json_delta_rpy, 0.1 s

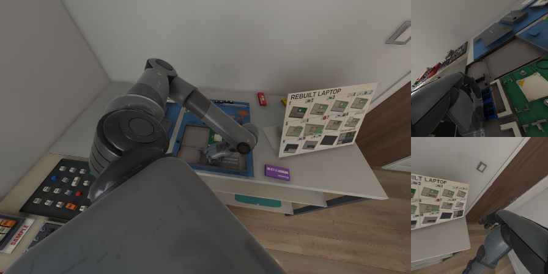R 580 -243 375, 0 0 -100, 100 0 0, 96, tips 17 -13 122, 29 106 123, 6 107 125, -18 107 121. L 330 243 18, -2 2 -100, 81 -58 -3, 6, tips 16 -31 107, 25 -63 109, 6 -44 75, -13 -40 66. Base. Head 48 55. Camera 97 52 606, 39 43 -81, 74 -68 0

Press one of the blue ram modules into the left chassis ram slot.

{"left": {"position": {"x": -1.4, "y": -1.3, "z": 2.7}, "grip": 0.11}}
